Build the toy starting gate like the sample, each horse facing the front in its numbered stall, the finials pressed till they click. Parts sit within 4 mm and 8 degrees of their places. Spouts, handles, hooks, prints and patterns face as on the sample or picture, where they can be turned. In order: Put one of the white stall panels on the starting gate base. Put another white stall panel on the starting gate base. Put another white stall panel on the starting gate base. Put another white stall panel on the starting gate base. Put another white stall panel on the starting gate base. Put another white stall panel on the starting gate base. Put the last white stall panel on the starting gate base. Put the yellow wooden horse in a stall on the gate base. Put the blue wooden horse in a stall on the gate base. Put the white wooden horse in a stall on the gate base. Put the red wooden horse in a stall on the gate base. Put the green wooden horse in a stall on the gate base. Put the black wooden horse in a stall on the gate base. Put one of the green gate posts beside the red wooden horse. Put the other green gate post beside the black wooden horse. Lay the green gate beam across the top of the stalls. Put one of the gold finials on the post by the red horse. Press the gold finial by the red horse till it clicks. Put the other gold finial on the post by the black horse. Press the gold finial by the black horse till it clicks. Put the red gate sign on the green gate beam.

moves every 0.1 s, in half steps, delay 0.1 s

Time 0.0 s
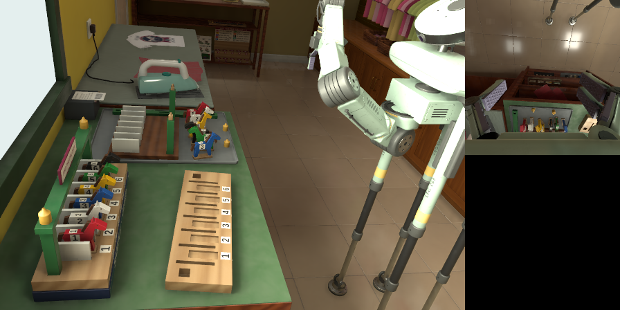C531 R589608586500600500520500402120e585591508

hold
R500494500
R500480500e500482500
R500464500e500464500
R500452500e500452500
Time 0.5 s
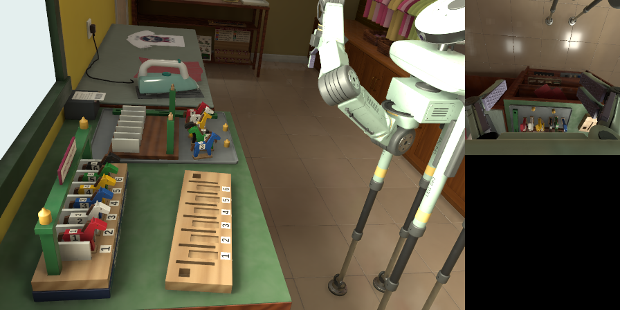C531 R589605586500600500520500402120e586590508

R500448500e501452502
R500454500e501456502
R500466500e499462498
R500482500e498474496
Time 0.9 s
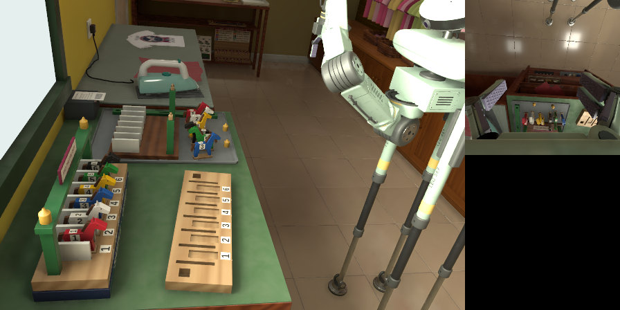C531 R589595586500600500520500402120e586580508

hold
hold
hold
hold
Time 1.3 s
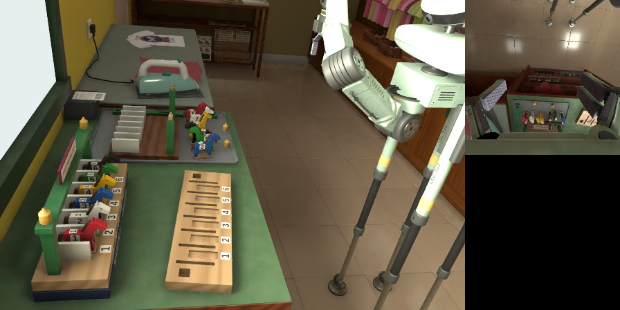C531 R589594586500600500520500402120e585577507

hold
B505500500
B515500500
B529500500
B540500499
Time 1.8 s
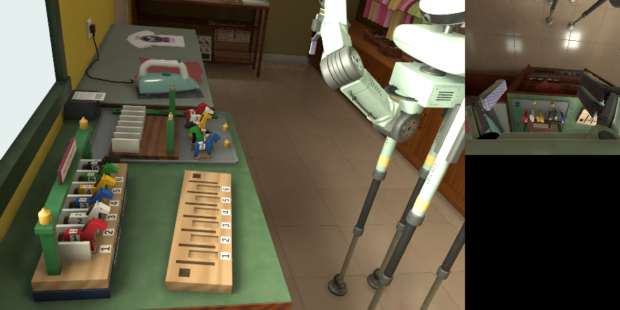C531 R586594586500600500520500402120e583577507

B551500499
B559500499
B564500499
B569500499
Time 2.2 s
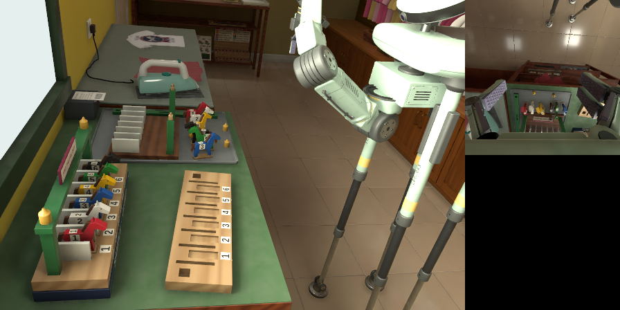C531 R565594582500600500520500402120e565577503

B571500499
B568501500
B564501499
B560500499
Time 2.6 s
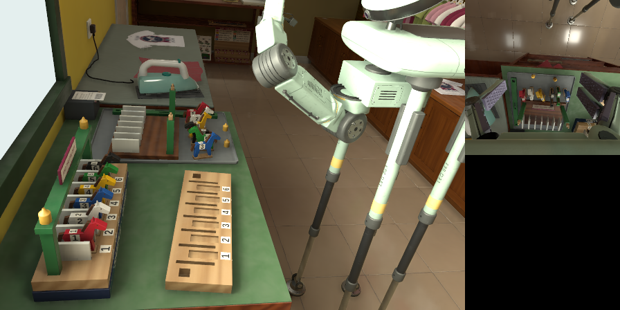C531 R537594576500600500520500402120e537577498

B553500499
B543500500
B532500500
B520500500
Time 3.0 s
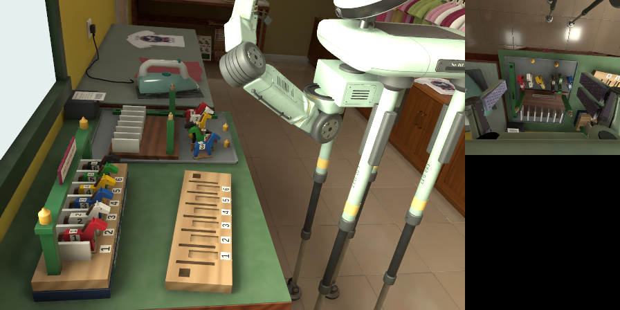C531 R517594572500600500520500402120e515577493

B508500500
hold
hold
hold
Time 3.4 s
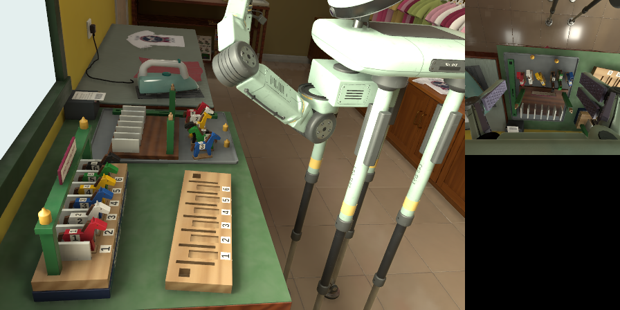C531 R514594571500600500520500402120e510577492

hold
hold
hold
R494504496500494500500
R485508492500486500500
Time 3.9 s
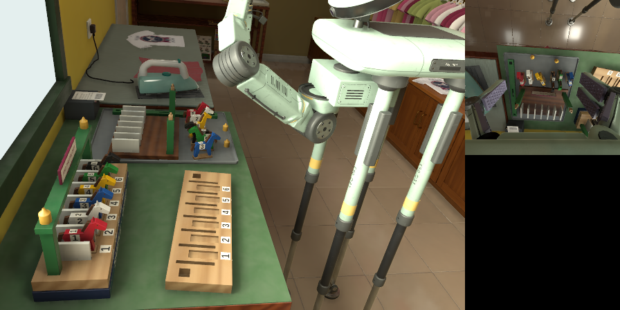C531 R514594571500600500520500402120e510577492

R474512486500474500500
R467516480500466500500
R461518478500460500500
R459520477500458500460
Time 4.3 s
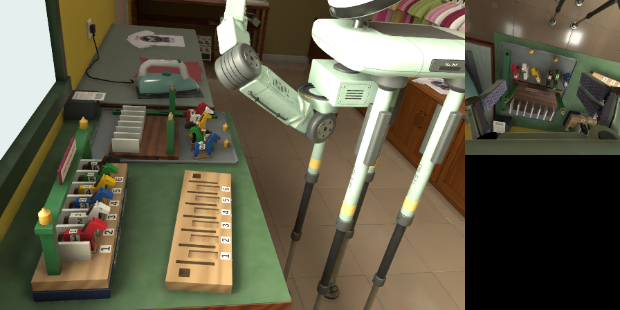C531 R508597568500600500538500408120e511577489

R459520477500458500460
R459520477500458500460
R461520478500460500460
R460520477501460502460
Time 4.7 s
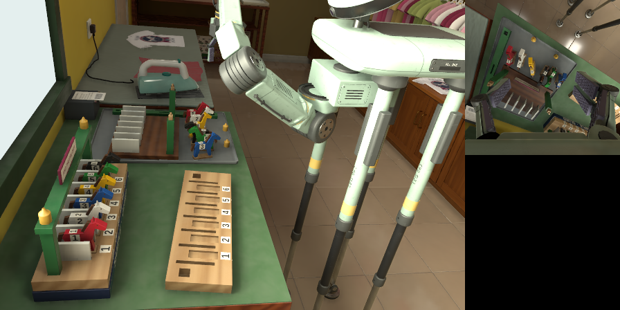C531 R500601563501600500564499423105e514577483

R459520477501458502460
R459520477500458500460
R460520477500460500460
R459520477500460500460e495518489
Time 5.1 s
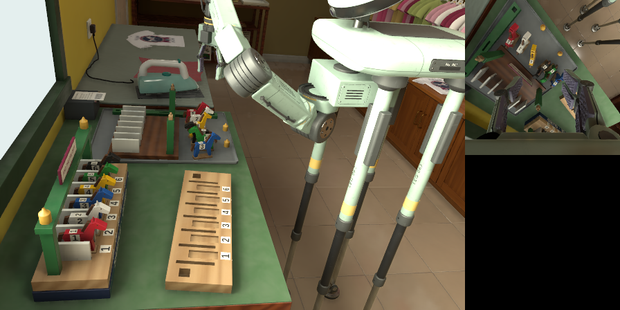C531 R492605559501600500583499445069e517577479

R459520477498458501460e491520491
R459520479498458501466
R461520478501458502500
R460520477501458502500
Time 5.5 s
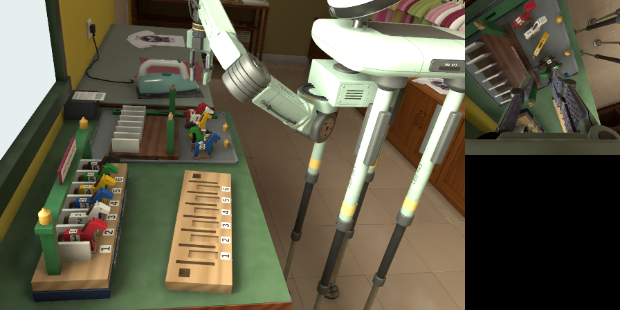C531 R483609554500600500596499472032e517580477

R458520476500460500500
R458520476500458500500
R460520477500458500500e490518493
R459520477501458502500e484526494
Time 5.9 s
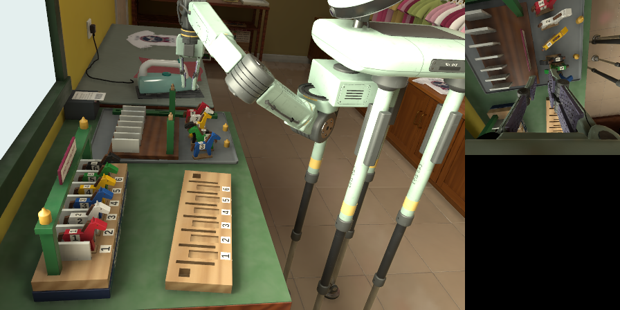C531 R475614549501600500600499501021e519580475

R459522479500460500500e489518496
R459520477498458501500e499504498
R460520477498458501500e502500499
R459520477501460502500
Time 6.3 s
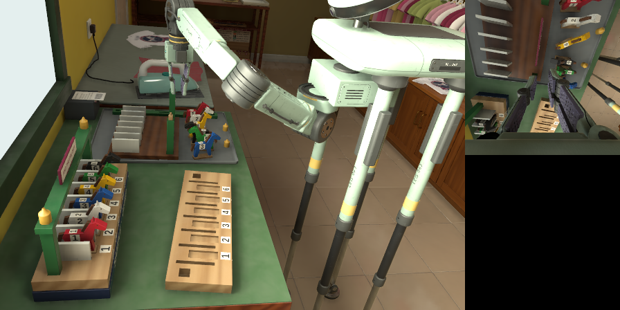C531 R467618545501600500595499530021e517583475

R459522477501460502500
R461520478500460500500
R460522477498458501500e492508502
R459522477498458501500e482526500
